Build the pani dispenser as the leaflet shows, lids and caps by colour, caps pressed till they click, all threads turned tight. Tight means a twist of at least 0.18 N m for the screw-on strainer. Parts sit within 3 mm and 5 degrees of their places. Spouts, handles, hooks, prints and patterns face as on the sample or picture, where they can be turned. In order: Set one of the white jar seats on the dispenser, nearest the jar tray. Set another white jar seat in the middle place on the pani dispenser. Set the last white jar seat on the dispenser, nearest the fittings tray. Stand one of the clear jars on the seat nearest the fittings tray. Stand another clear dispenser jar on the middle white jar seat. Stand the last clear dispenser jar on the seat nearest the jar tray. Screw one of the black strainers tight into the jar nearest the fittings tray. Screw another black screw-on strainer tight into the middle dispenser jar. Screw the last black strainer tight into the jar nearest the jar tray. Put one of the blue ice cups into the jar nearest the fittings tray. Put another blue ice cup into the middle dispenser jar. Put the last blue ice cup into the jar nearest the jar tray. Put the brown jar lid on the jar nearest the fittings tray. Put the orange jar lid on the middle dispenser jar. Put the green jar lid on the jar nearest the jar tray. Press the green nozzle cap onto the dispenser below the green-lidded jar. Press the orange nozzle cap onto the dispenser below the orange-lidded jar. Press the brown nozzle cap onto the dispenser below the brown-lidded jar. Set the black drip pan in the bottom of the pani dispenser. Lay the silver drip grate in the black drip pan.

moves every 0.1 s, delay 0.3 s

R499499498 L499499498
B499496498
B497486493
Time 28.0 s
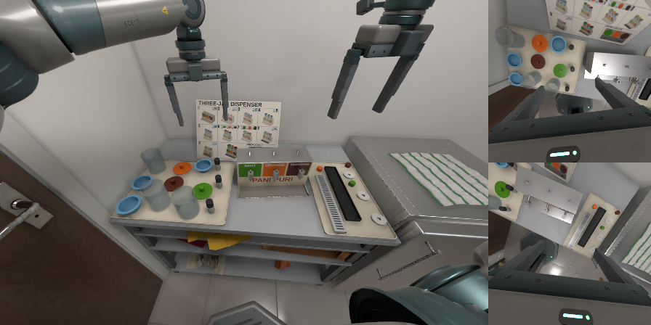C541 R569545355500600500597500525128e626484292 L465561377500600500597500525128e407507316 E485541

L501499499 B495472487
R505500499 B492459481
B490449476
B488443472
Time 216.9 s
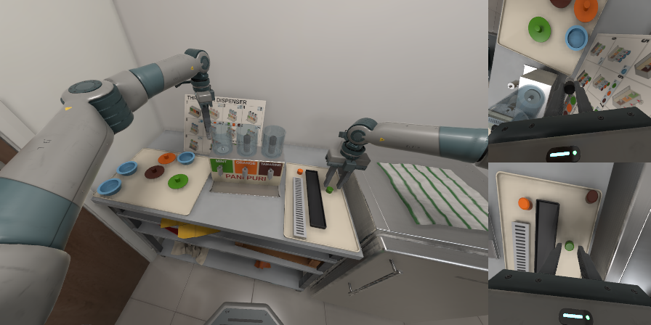C542 R591634367500600500598500479040e641545301 L457595419500600500462500592025e416536345 E502542

L506484496500476499500
L506484496500476500500
L506484495500477500500
L505484495500477500500
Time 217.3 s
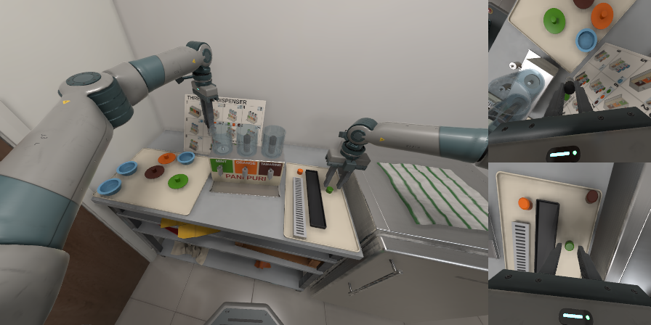C542 R591634367500600500598500479040e641545301 L460590419500600500437500578025e417533345 E502542

L505484495500477500500
L505484495500477500500
L505485495500477500500
L505485494500477500500
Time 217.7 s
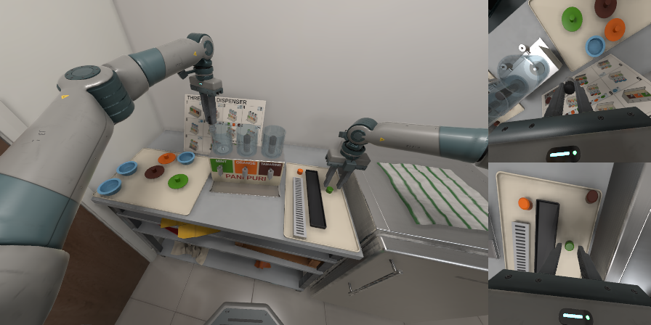C542 R591634367500600500598500479040e641545301 L462584418500600500417500556025e419530345 E502542

L505484494500477500500
L505484493500477500500
L505484493500477500500
L504485493500476500500
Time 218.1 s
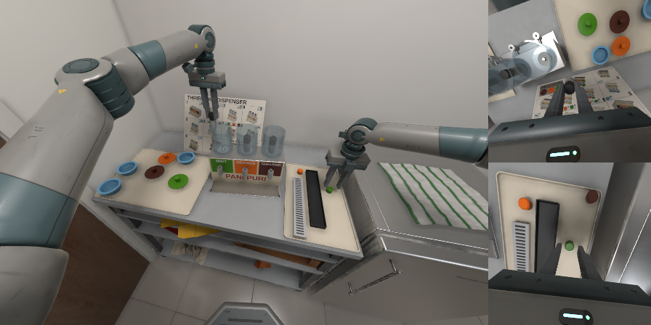C542 R591634367500600500598500479040e641545301 L464579417500600500405500531025e421526344 E502542

L504484493500476500500
L504484492500477500500
L505485492500477500500
L504486491500477500500
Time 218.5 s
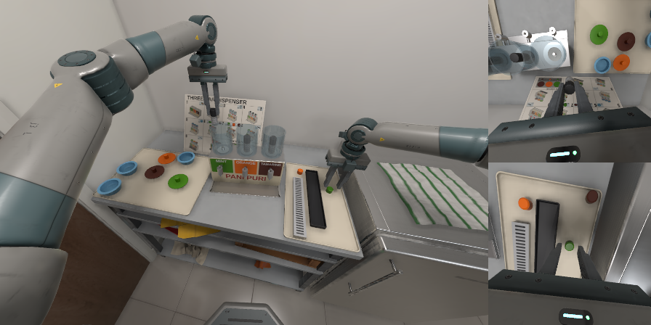C542 R591634367500600500598500479040e641545301 L466574415500600500400500502025e422523344 E502542

L504486491500477500500
L503486491500477500500
L503488491500478500500
L502492493500484499500
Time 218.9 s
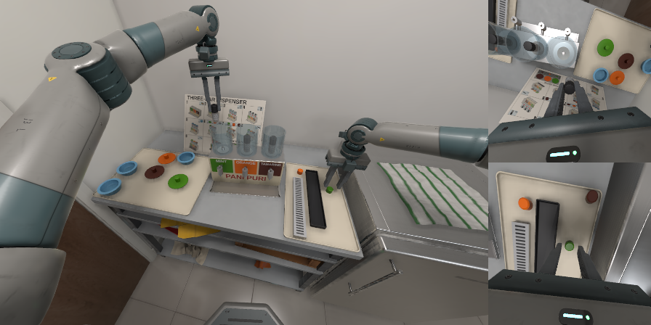C542 R591634367500600500598500479040e641545301 L468569413500600500403500474025e423520343 E502542

hold
hold
hold
hold
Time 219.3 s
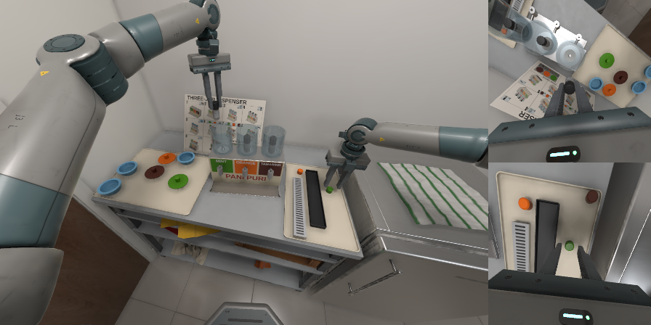C542 R591634367500600500598500479040e641545302 L470565410500600500414499450025e422517342 E502542

hold
hold
hold
L498499498
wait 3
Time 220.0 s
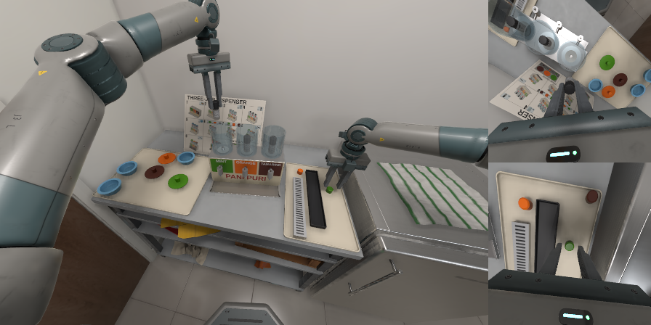C542 R591634367500600500598500479040e641545301 L470565410500600500415500448025e422517342 E502542

L500497496500492500500
L502494493500484500500
L503493490501478500500
L503493489500477500500
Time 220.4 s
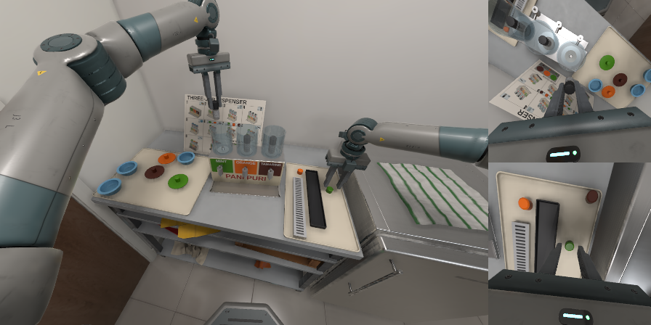C542 R591634367500600500598500479040e641545301 L470565410500600500415500448025e422517342 E502542

L503495489500477500500
L503497489499477500500
L503498488500477500500
L502498488500477500500e497495497
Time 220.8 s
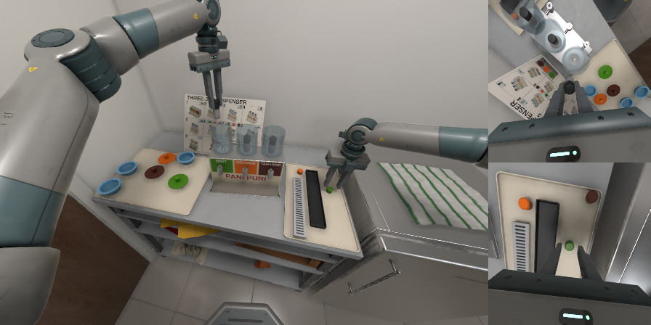C542 R591634367500600500598500479040e641545302 L471563407500600500431500428025e420516341 E502542

L502499488500476500500
L502499488500476500500
L503500487500477500500
L502500487500477500500
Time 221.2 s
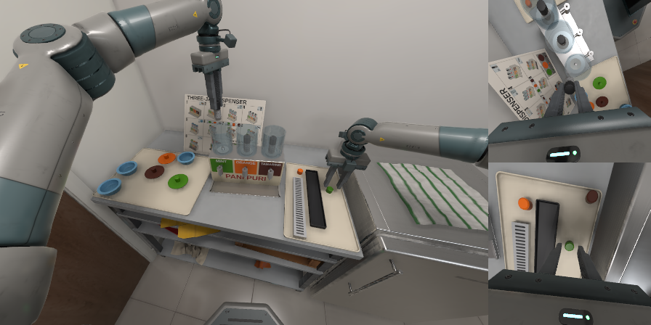C542 R591634367500600500598500479040e641545301 L472562403500600500454500411025e418514340 E502542

L502501487500477499500
L502501487500477499500
L502501487500477500500
L502501487499477500500
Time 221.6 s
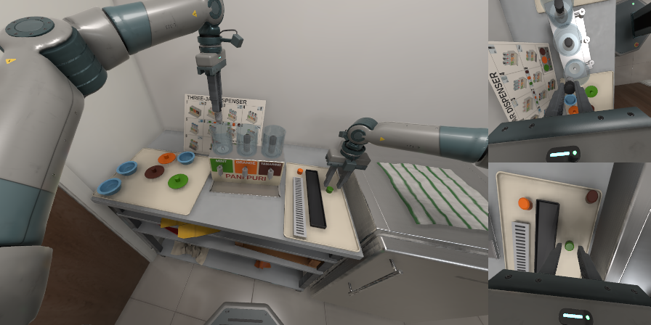C542 R591634367500600500598500479040e641545301 L474562399500600500481500402025e416512339 E502542

L502501487499478500500
L501501488500480500500
L500500492500487500500
hold
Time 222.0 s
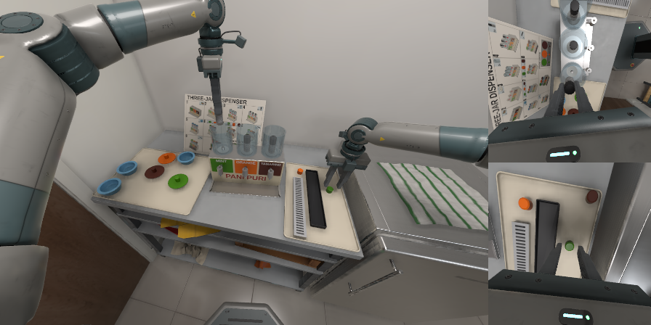C542 R591634367500600500598500479040e641545302 L475563395500600500509500400025e414511338 E502542

L500499498
hold
hold
hold
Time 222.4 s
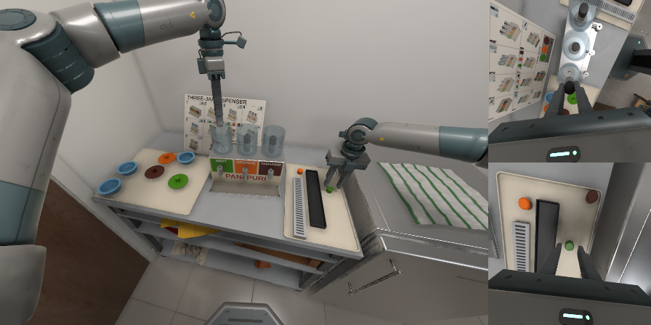C542 R591634367500600500598500479040e641545302 L475563393500600500524500403025e412510337 E502542

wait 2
L499505499
L499512498
L499525498
L498535499
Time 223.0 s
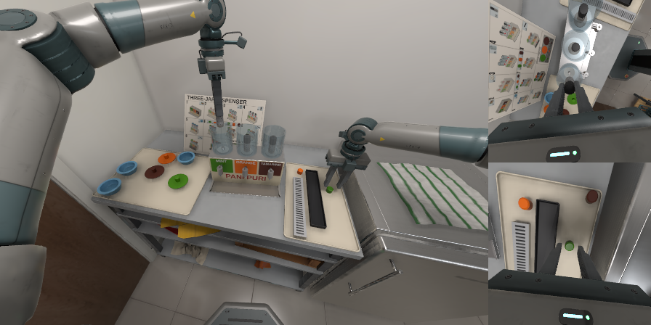C542 R591634367500600500598500479040e641545302 L475563393500600500524500403025e412510337 E502542

L498543499
L499543499
L499535499
L499524498
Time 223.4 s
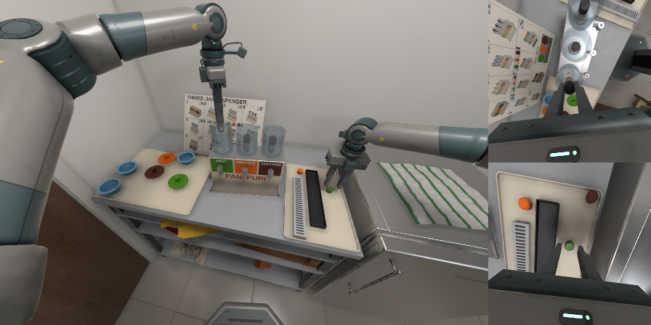C542 R591634367500600500598500479040e641545302 L475571393500600500524500403025e411514338 E502542

L499512498
hold
hold
hold
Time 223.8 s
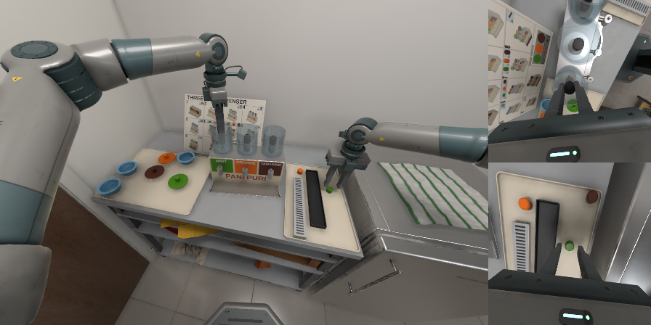C542 R591634367500600500598500479040e641545301 L475584393500600500524500403025e409520340 E502542

hold
hold
L499499499
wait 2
L499500499
L499502500
L499504500
L499506499
L500508499
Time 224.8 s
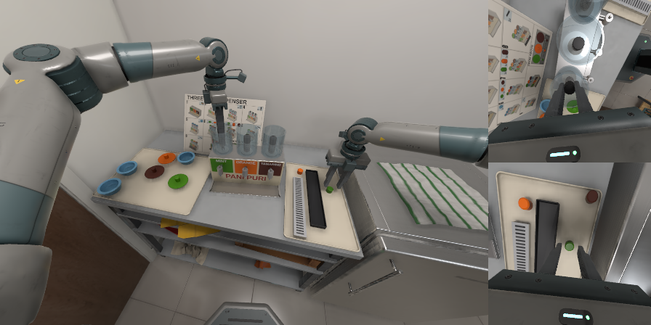C542 R591634367500600500598500479040e641545302 L475586393500600500524500403025e408521340 E502542

L499508498
L499505499
L499501499501500499500
hold
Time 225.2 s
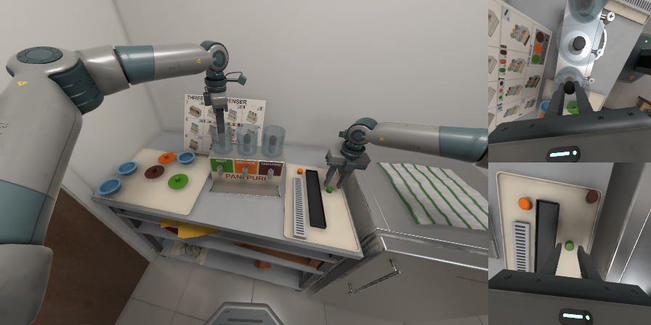C542 R591634367500600500598500479040e641545302 L475588393500600500524500403025e408522340 E502542

hold
hold
L499501499501522500500
L499501499501545500500
L499501499501562499500
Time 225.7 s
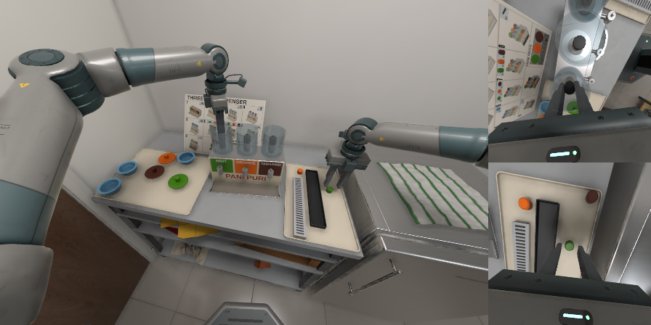C542 R591634367500600500598500479040e641545302 L475589393500600500524500403025e408523341 E502542

L499501500501567499500
L499501500501568500500
L499501500501568499500e501508503
L499501500500568499500
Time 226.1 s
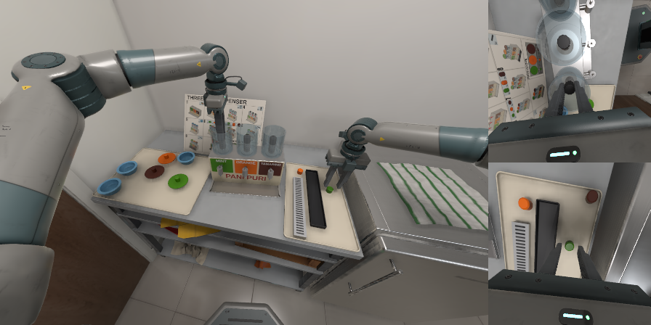C542 R591634367500600500598500479040e641545302 L475589393500600500483500402025e408524341 E502542

L499501500500568499500
L499500500500568499500
L500500500500568500500
L500500500500568500500
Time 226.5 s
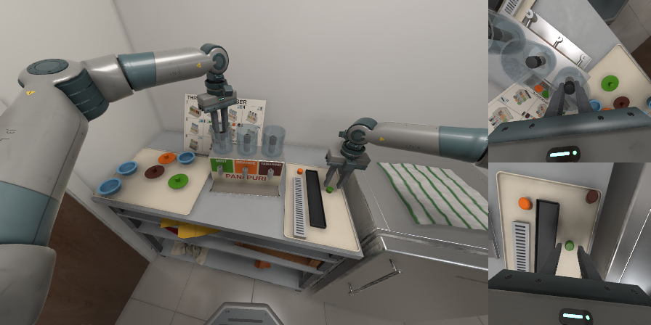C542 R591634367500600500598500479040e641545302 L475589393500600500416500446025e408527342 E502542

L500500500500568500500
L500500500500568500500
L500500499500568500500
L500500499500568500500
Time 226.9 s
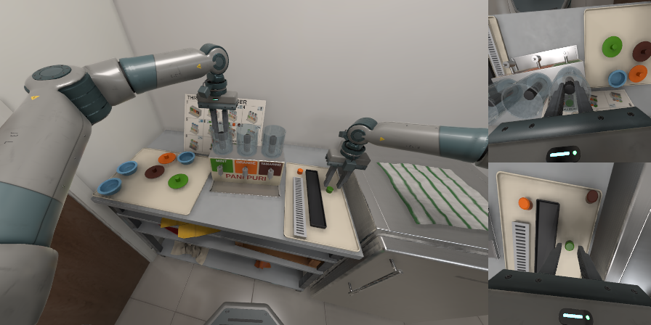C542 R591634367500600500598500479040e641545302 L475589393500600500403500524025e408530342 E502542

L500500499500568500500
L500500499500568500500e503504502
L500500499500568500500
L500500499500568500500
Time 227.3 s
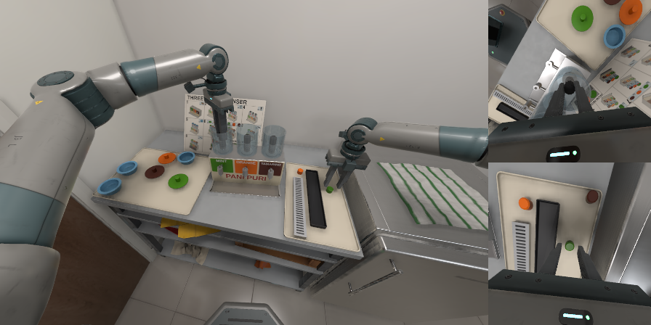C542 R591634367500600500598500479040e641545302 L476589393500600500452500588025e407532343 E502542

L500500499500568500500
L500500499501568500500
L500500499501568500500
L500500499501568500500
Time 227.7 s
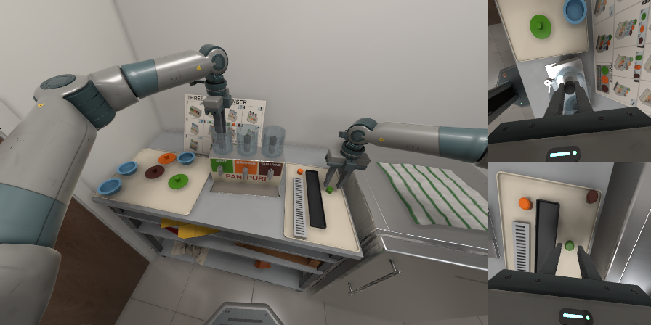C542 R591634367500600500598500479040e641545302 L475590393500600500531500595025e407534343 E502542

L500500499501567500500
L500500499501567500500
L500500499501568500500
L500500499501568500500
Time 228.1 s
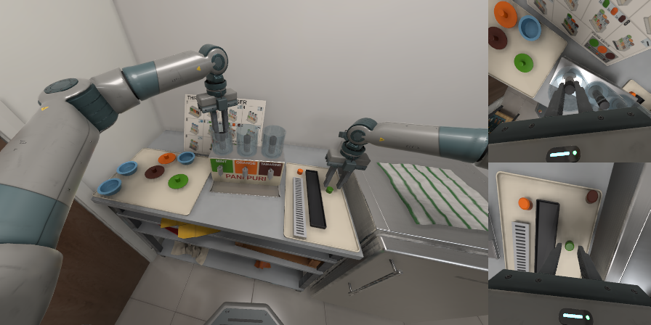C542 R591634367500600500598500479040e641545302 L475590393500600500591500542025e407536343 E502542

L499499499501564500500
L499499499501545500500
L499499499501523500500
hold
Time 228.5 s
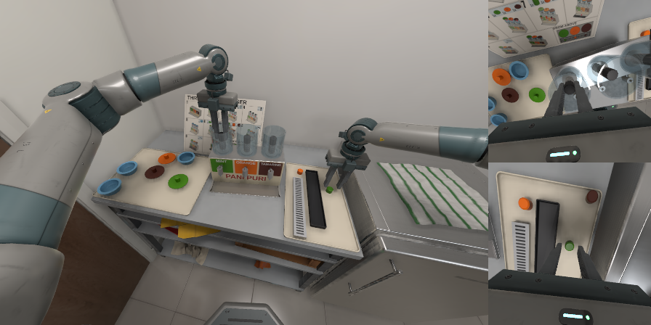C542 R591634367500600500598500479040e641545302 L475590393500600500592500462025e408537343 E502542

hold
hold
L499499499501500500510
L499499499501500500509
